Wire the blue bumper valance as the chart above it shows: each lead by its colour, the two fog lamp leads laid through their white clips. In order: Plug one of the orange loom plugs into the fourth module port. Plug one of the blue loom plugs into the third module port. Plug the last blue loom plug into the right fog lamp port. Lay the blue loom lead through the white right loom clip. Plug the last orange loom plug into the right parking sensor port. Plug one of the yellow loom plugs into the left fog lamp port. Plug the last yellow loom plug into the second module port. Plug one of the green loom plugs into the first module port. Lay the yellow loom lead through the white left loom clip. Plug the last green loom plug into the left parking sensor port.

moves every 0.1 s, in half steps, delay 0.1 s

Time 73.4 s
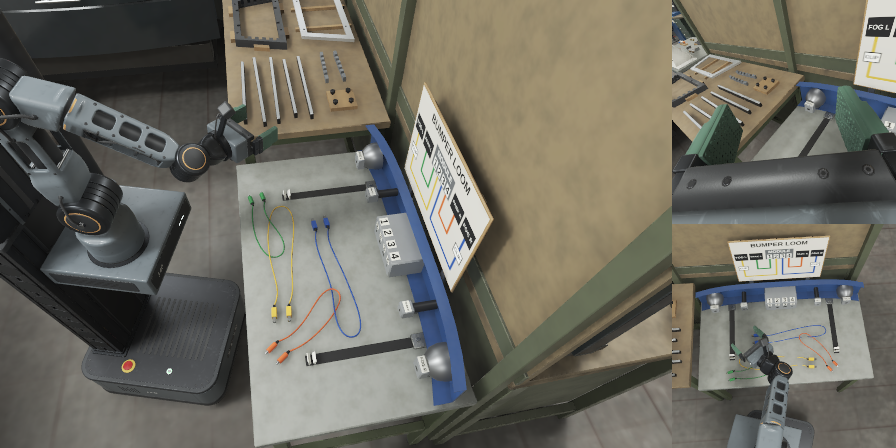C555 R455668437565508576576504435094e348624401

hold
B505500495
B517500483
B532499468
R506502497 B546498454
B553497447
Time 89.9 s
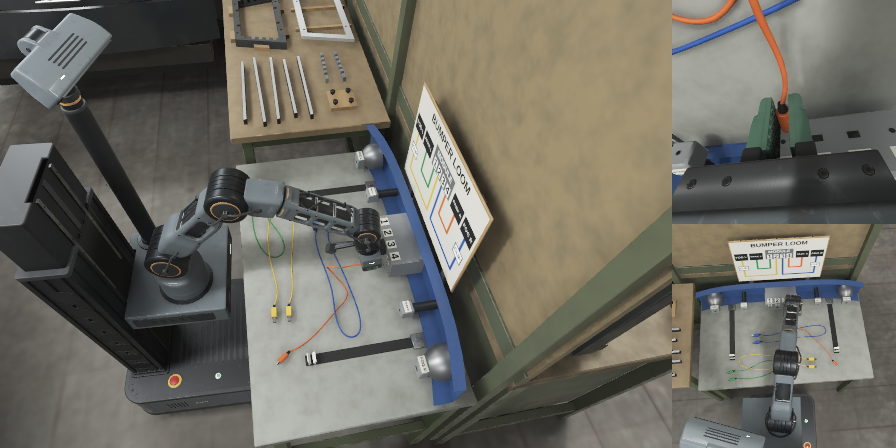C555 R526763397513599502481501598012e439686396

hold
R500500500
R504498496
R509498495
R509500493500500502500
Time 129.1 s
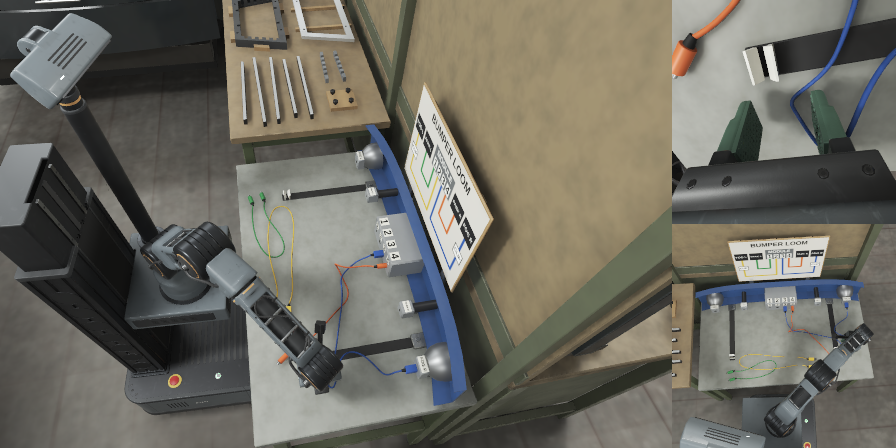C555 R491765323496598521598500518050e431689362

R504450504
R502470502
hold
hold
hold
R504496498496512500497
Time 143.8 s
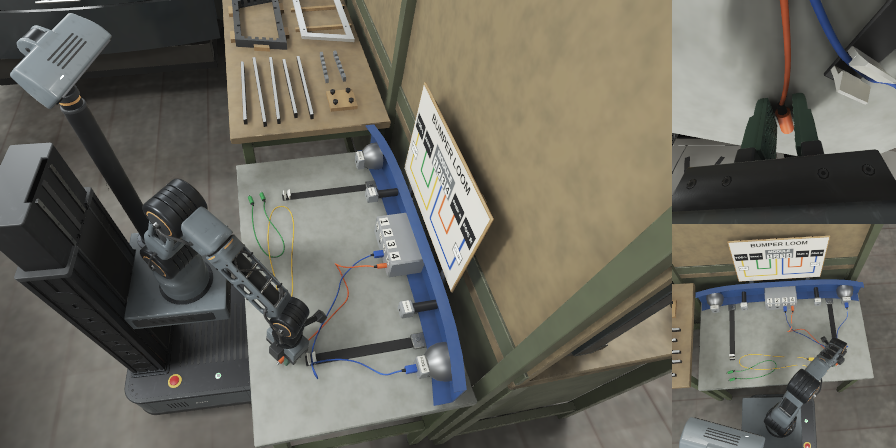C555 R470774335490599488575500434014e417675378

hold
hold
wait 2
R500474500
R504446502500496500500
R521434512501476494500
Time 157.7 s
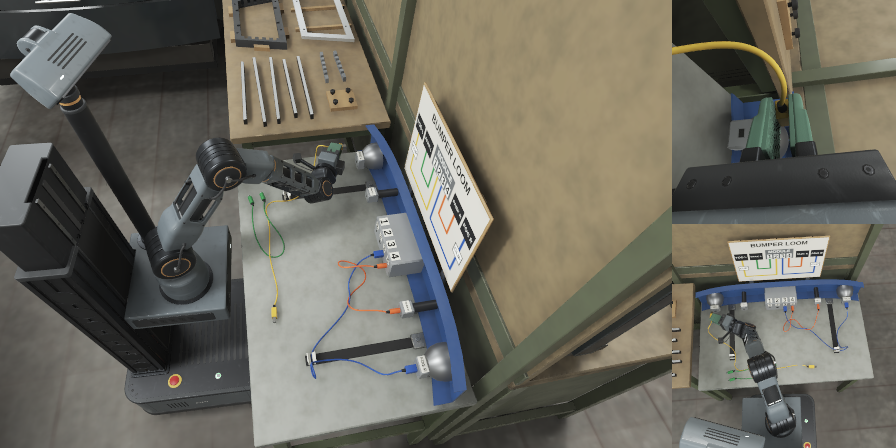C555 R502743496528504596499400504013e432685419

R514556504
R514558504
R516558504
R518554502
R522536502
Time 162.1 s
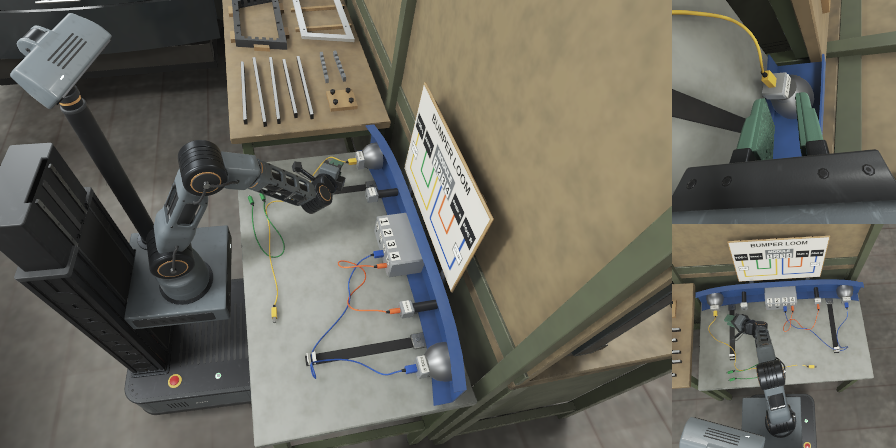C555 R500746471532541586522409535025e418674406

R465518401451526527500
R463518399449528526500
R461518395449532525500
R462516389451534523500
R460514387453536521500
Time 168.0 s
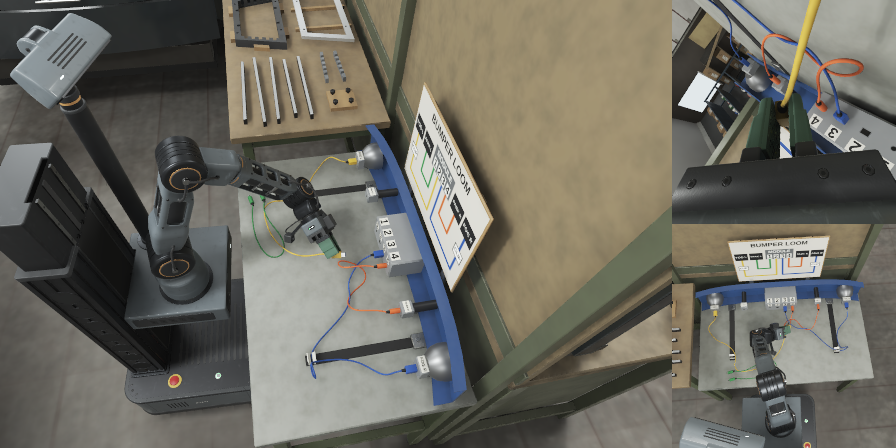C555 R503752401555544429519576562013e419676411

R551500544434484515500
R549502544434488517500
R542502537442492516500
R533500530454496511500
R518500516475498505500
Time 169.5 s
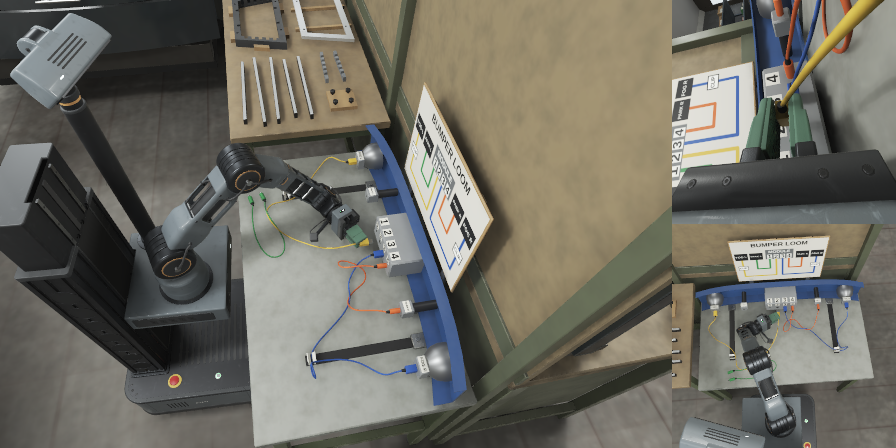C555 R522761414560504420499600504013e442697426

R514504502
hold
hold
R500500500
hold
R504500500
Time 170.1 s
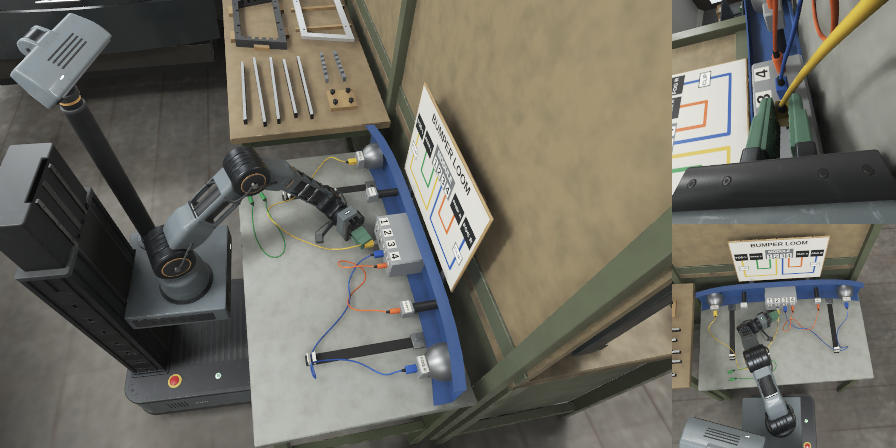C555 R524762415560504420499600504013e443699426

R510500501
R512500503
R512500503
R512500503
R512500501
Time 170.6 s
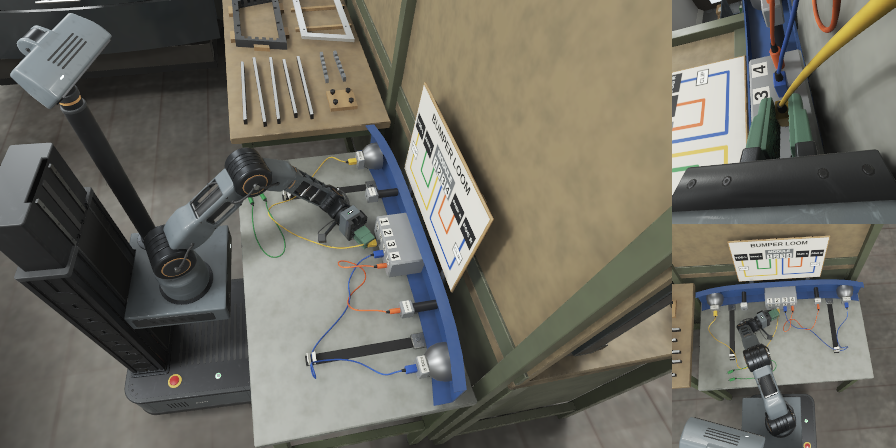C555 R527762415560504420499600504013e445700427

R514500502
R516500502
R516500502
R518500502
R520500502
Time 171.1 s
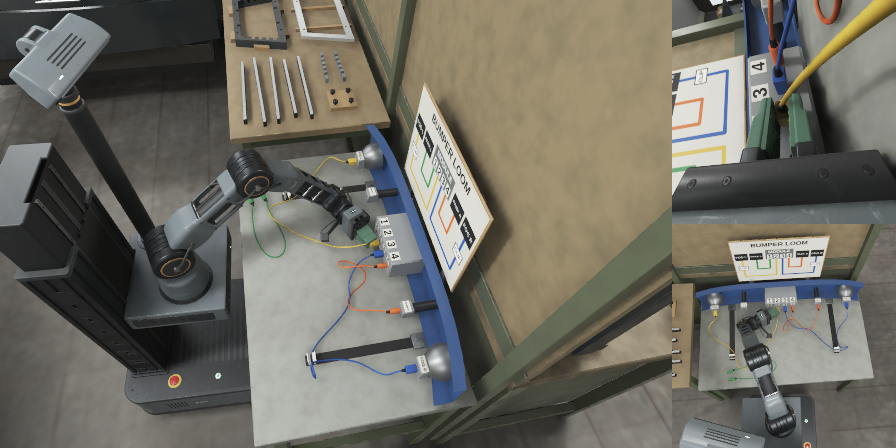C555 R529762416559504420499600504013e446702427

hold
R512500501
hold
hold
R510500501500496500515
R506500503500496500512
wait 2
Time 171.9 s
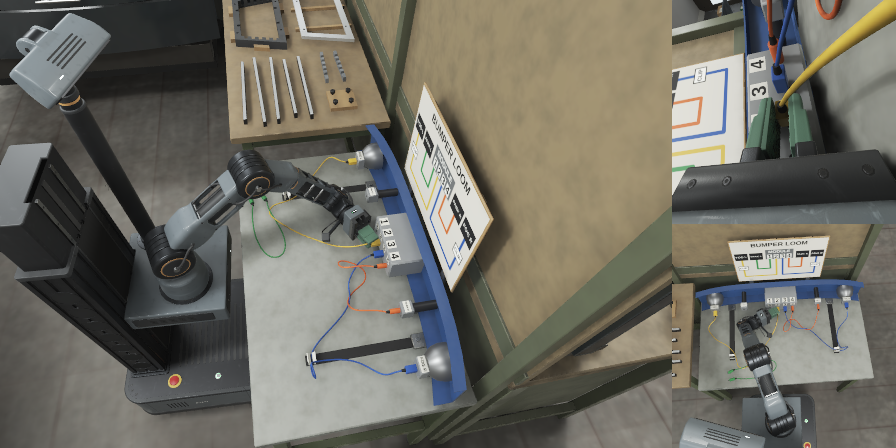C555 R529762416560504420499600504014e446702427

hold
hold
hold
hold
R488492517
R476484532
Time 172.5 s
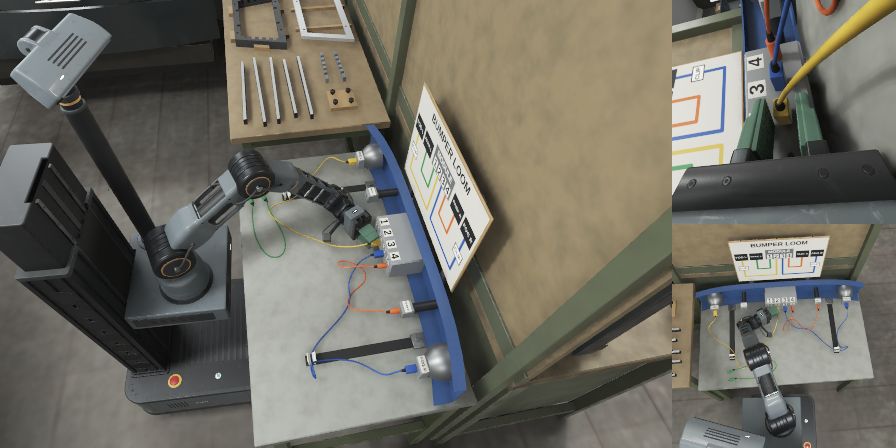C555 R529762417560504420499600504025e445701427

R467460528
R462438516502500502500
R453428511509498513500
R444436514515494526500
R439462521522490539500
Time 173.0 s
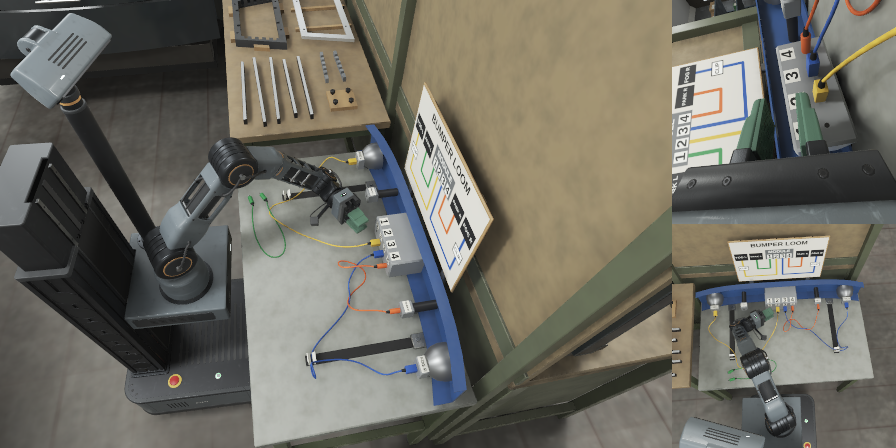C555 R518748423562514423490599510025e432687425

R438490529529484547500
R440510534532480552500
R442516536532476552500
R441518540533472550500
R439516540535470546500
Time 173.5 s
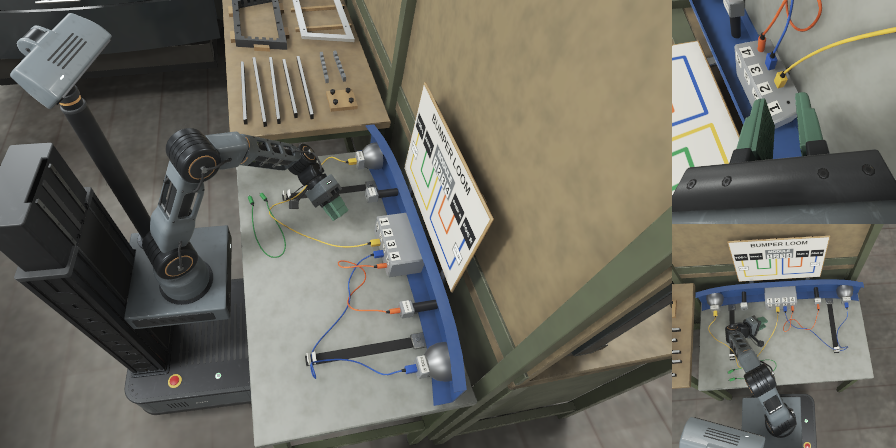C555 R500749433557564449441576528025e415675415

R435516541533466544500
R433518545531462544500
R426518546529460544500
R422518548528456541500
R416518551526452541500
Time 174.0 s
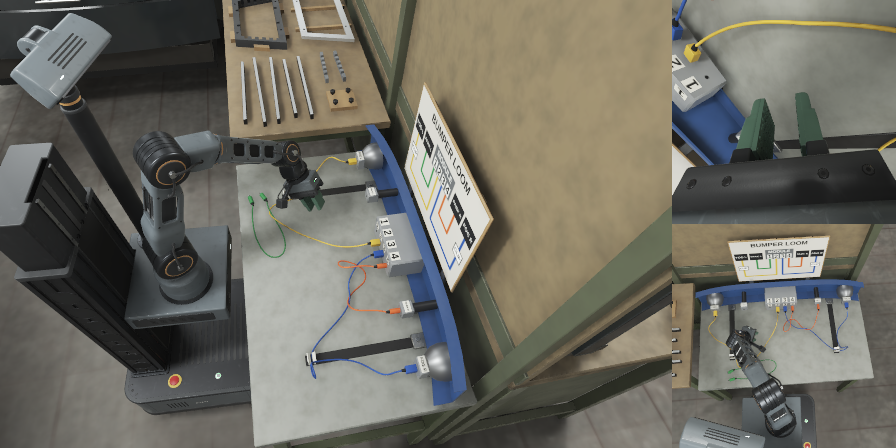C555 R483753444541590483412544519025e402670406

R412520553522450541503
R405522554516446538500
R399522557512442536500
R395522557508442535500
R395522555506442533500
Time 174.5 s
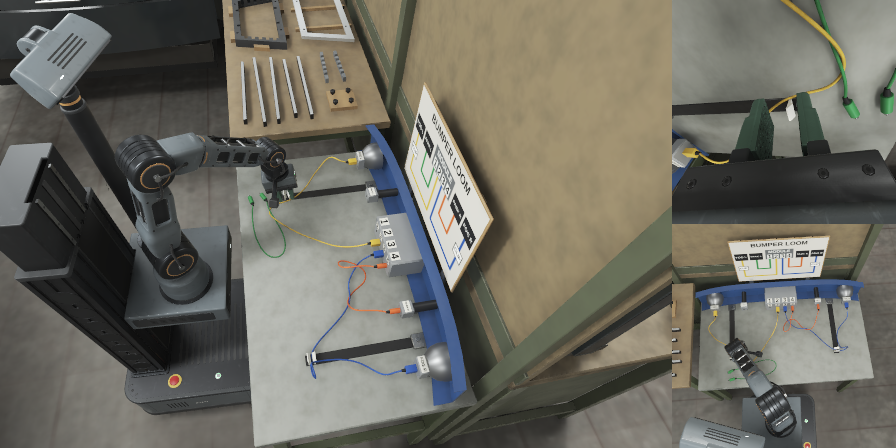C555 R457758458510599509404512475028e397669403

R413520545507450527500
R434516535508462521500
R462510520505478513500
hold
R498500500502500502500
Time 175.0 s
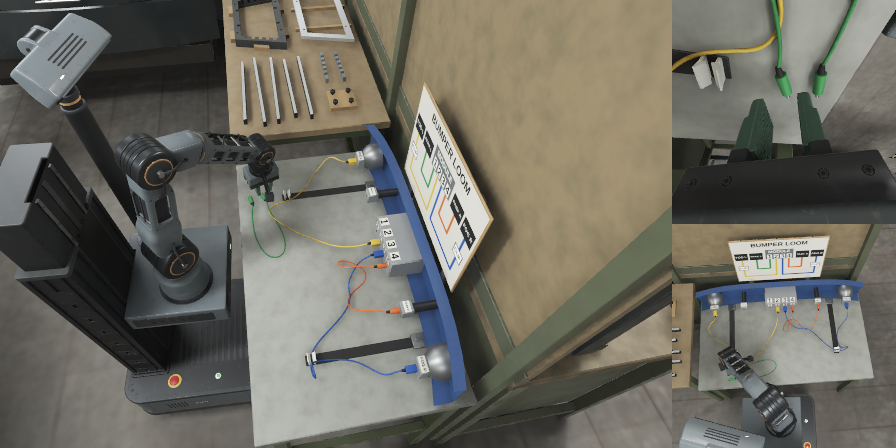C555 R442761466493599513414500449028e397669405

hold
hold
R502522498500490500500
R504542498500482500500
R504548498500486500500
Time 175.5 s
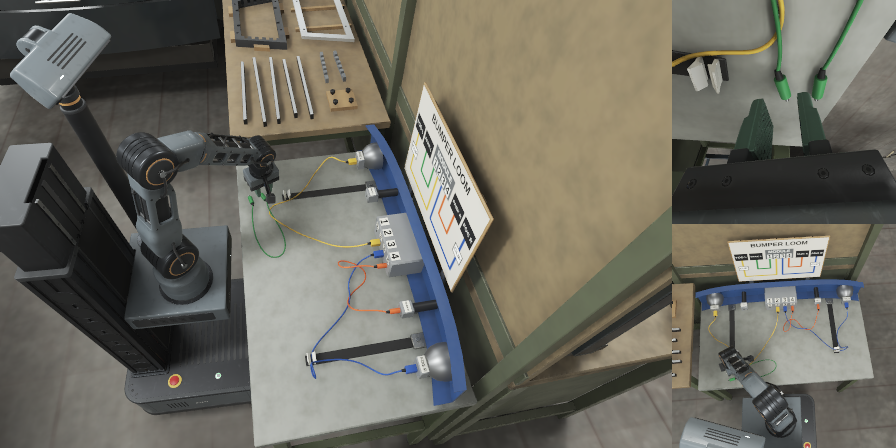C555 R443766465491599513417500444028e399669407

R502540498500492500500
R500534498
R500528500
R500516500
hold
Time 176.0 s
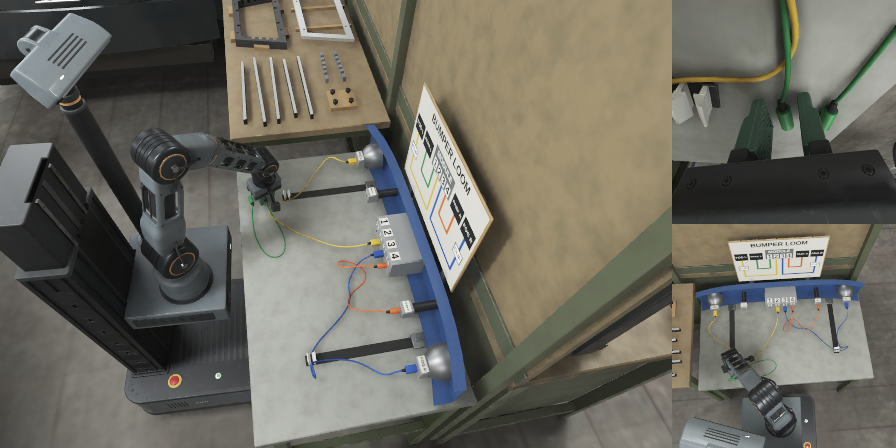C555 R443774465490599513419500441028e403671411

hold
R500500500500500500472
hold
hold
hold
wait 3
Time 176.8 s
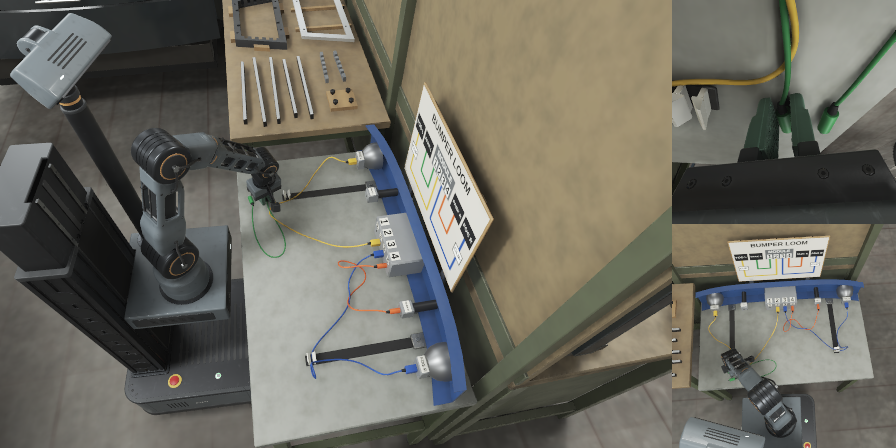C555 R443774465491599513419500441013e403671411

hold
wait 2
R500474500
R504446498500502500500
R519426490501514494500
R538428480499530490500
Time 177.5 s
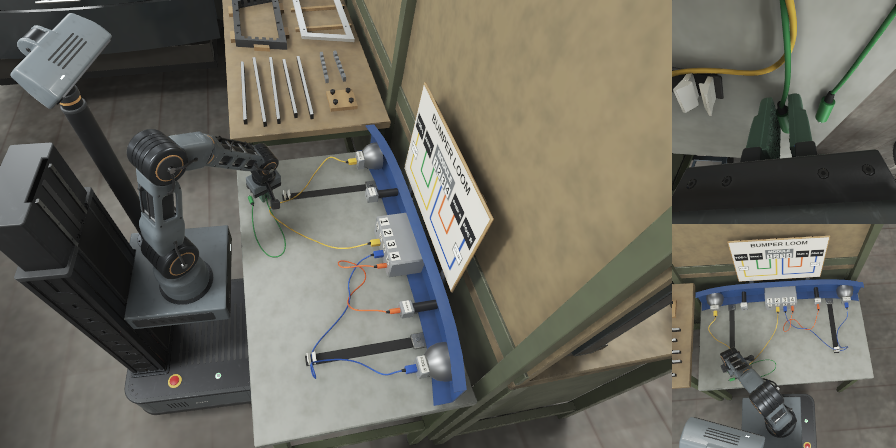C555 R444766465491599513418501442012e399669406

R558446468502548486500
R573472462504558482500
R579484458508562481500
R579488458510564483500
R579490458512564485500
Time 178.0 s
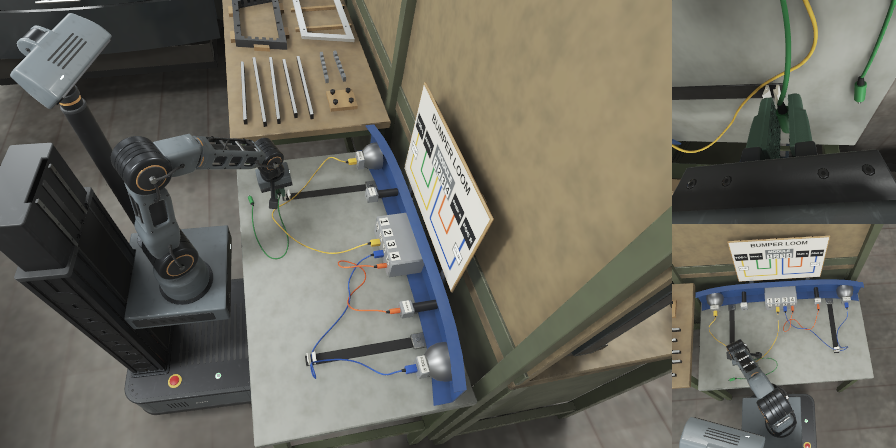C555 R461756456512598517402515487012e395668401

R581492457513564489500
R582494455515566494500
R582498453514566500500
R582504453511566505500
R580508453511566509500
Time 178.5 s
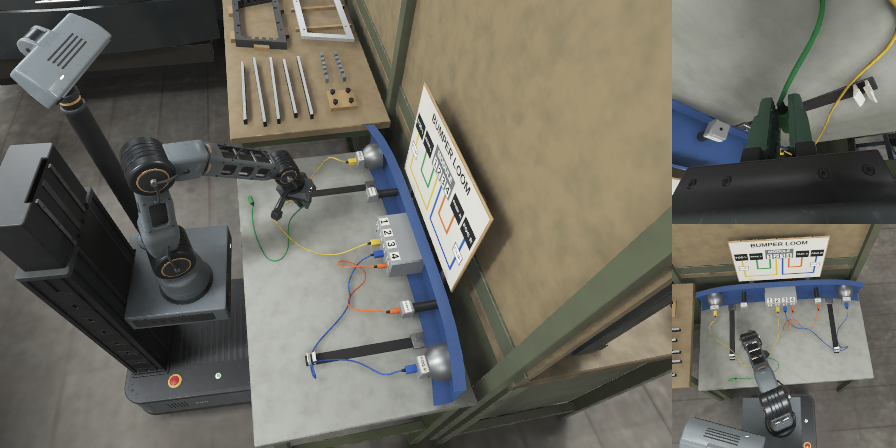C555 R482754444527595516413517546012e402669402

R578512452509564513500
R578514452506564517500
R576516454504564521500
R575516456502564520500
R577520460500558516500
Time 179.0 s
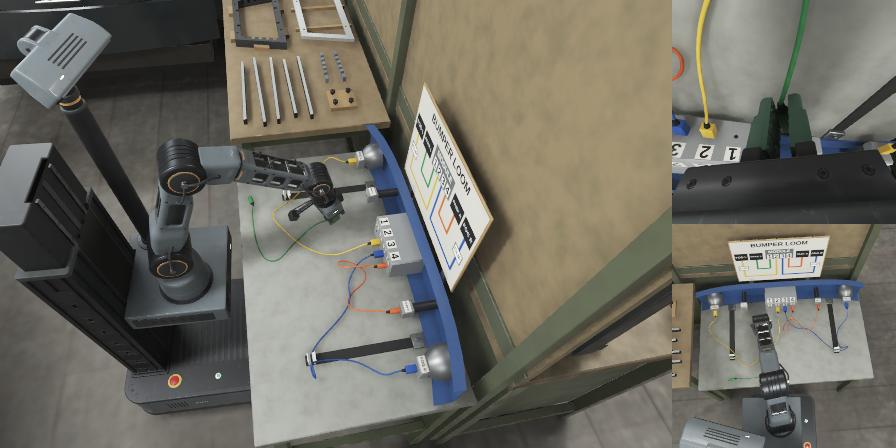C555 R503757431519598508453502588012e421675405

R576522468499550512500
R564524483499530508500
R550522500500512502500
R530514503
hold
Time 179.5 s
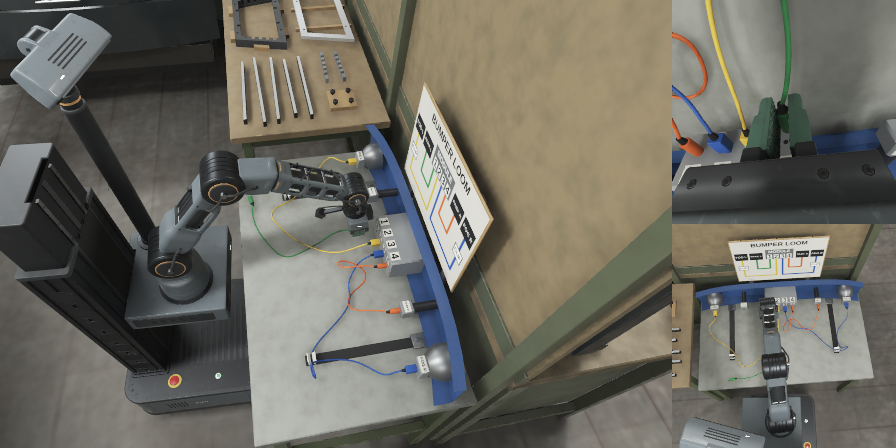C555 R520763426513599502482500598012e436685407

R500500500
hold
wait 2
R502500498
R506500497
R509500495
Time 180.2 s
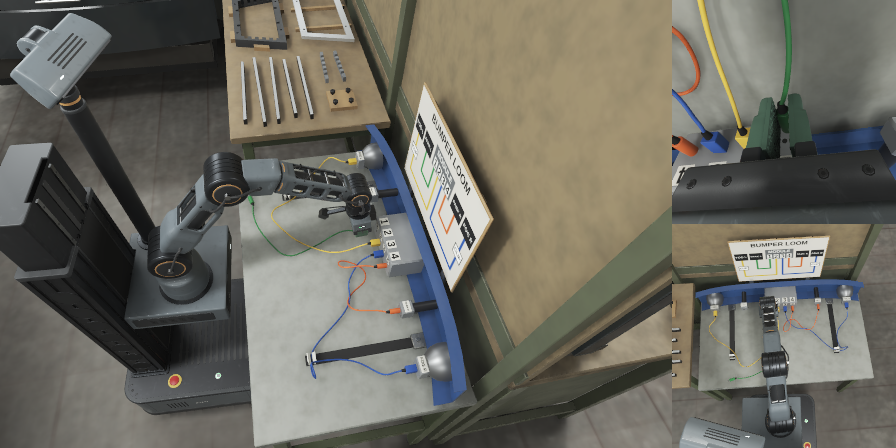C555 R521763426513599502482500598012e436685407

R509498495
R511498495
R512498497
R512500499
R512500501
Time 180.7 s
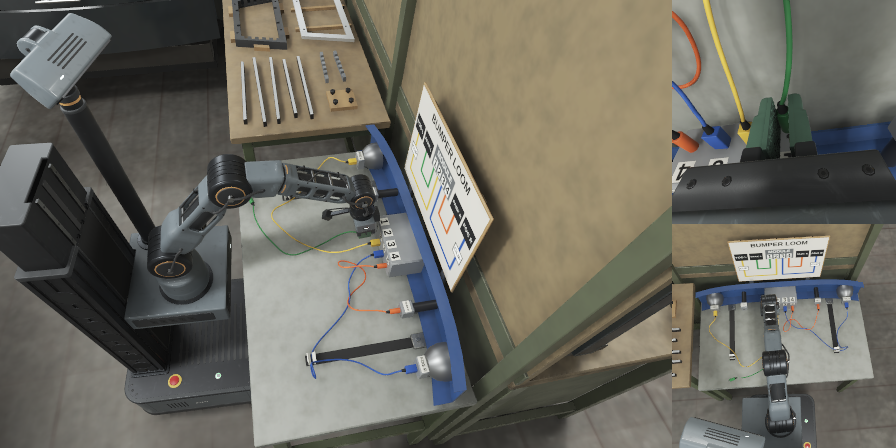C555 R524763425513599503482500598012e438687407

R510500501
R512500501
R512500503
R514500504
R516500504
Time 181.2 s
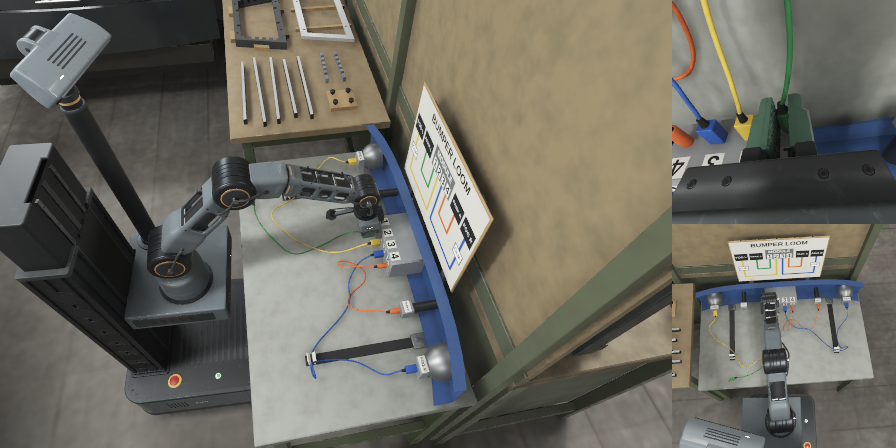C555 R526763425513599502482500598012e441689407

R518500504
hold
hold
R508500503500500498515
R506498503500500498513
hold
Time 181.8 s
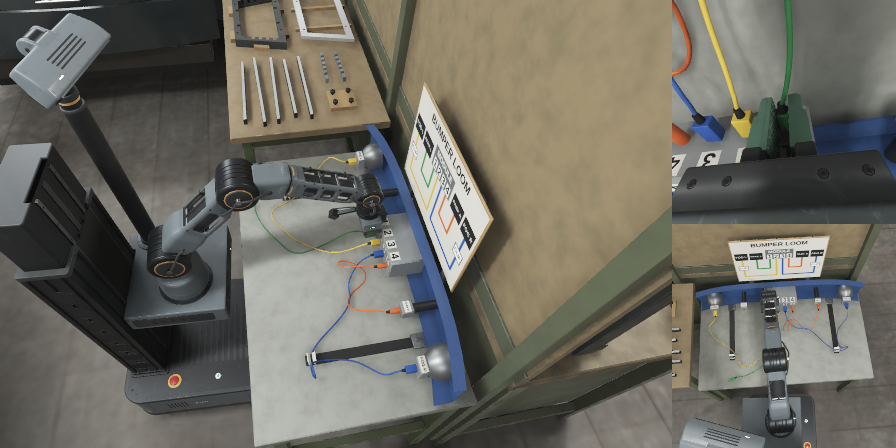C555 R527763426512599502482500598012e442690407

hold
hold
hold
hold
R496480500
R490456499
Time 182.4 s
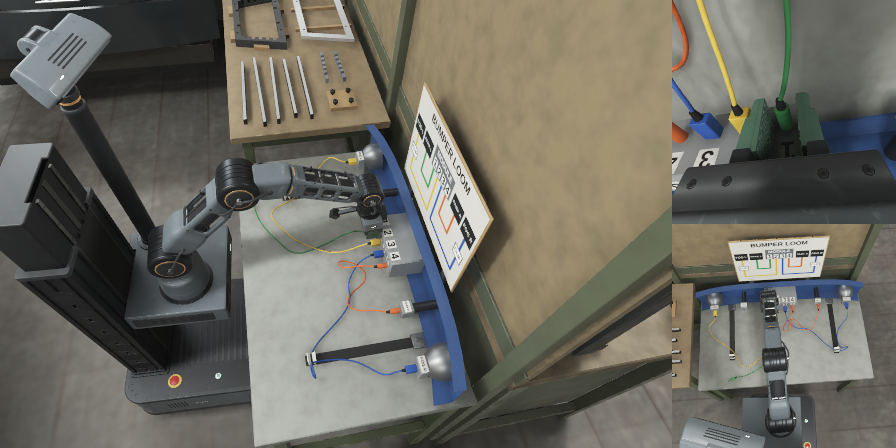C555 R528761426513599502482500598025e441689407

R468440496500498498500
R446440500502496496500
R426460518505492491500
R415488537508486483500
R408504546508482479500
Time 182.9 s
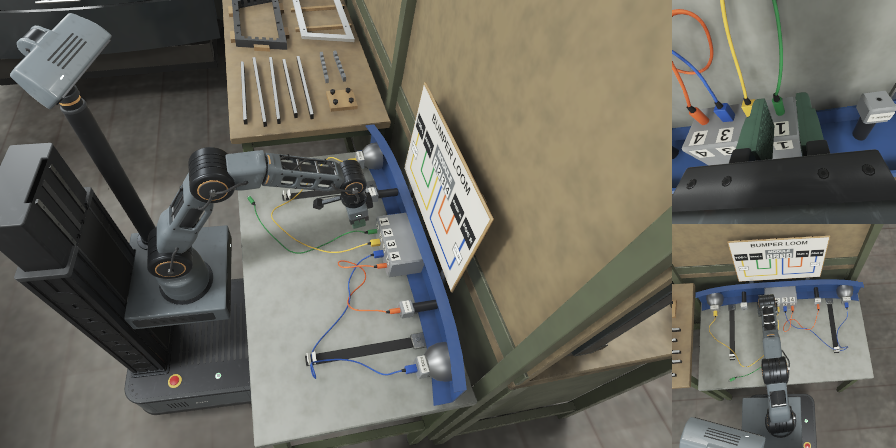C555 R513750429520598507476498597025e424677405

R408508548506482481500
R410514550504482484500
R410518550501482490497
R408520548498482498500
R408524548495484506500
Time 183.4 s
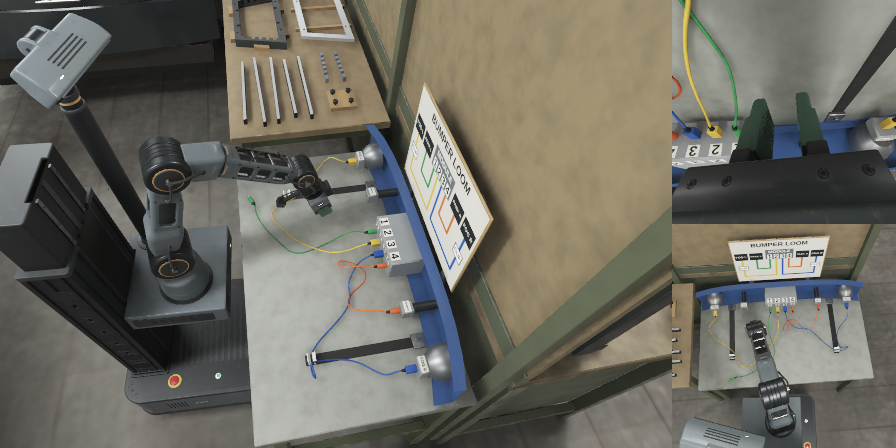C555 R488754442531594513460500592025e404670403

R406528548492484513500
R406530546488482519493
R407532544487482523500
R411532542487484525500
R426528536489486523500
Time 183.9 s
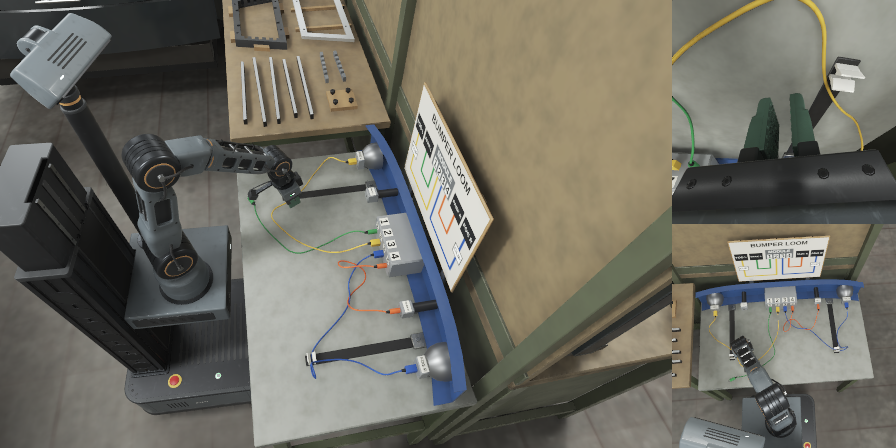C555 R461763456512599506445501583015e400669405

R445520526492490517500
R470510515497494510500
R489504505
R500500502500500502500
hold
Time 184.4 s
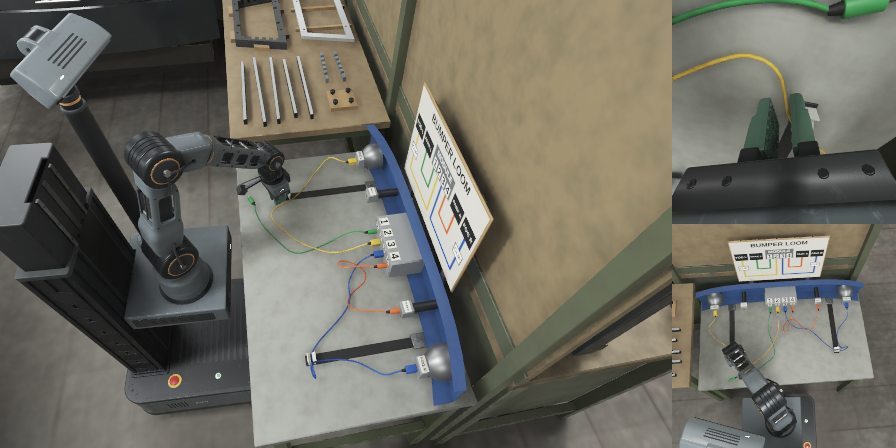C555 R456765458506600504442500581015e400670407

hold
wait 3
R502500500
hold
hold
hold
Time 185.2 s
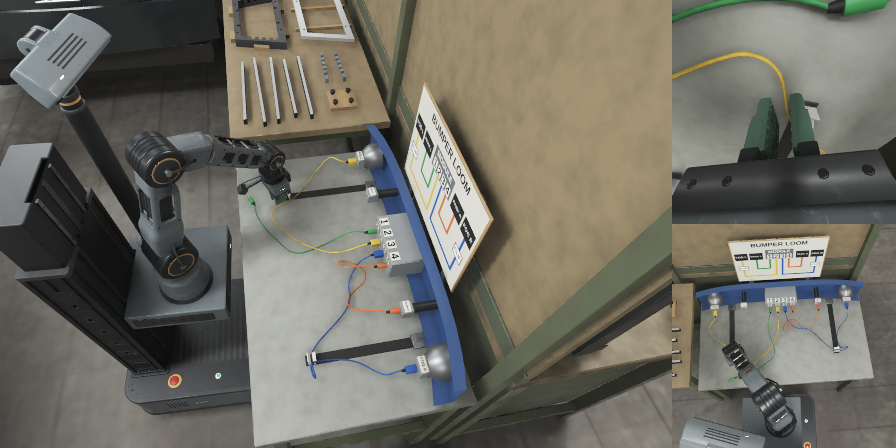C555 R456765458506600504442500581015e401670407

R500524498500492500500
R500546498500486500500
R500550498500488500500
R498538498
R500520500
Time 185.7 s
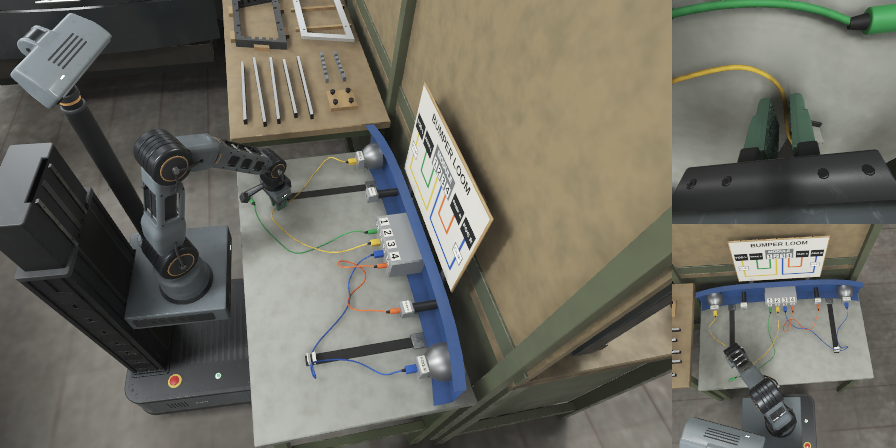C555 R456774458505600504436500577015e405671411

R500506500
hold
R500504500
R500504500500500500497
R500502500500500500496
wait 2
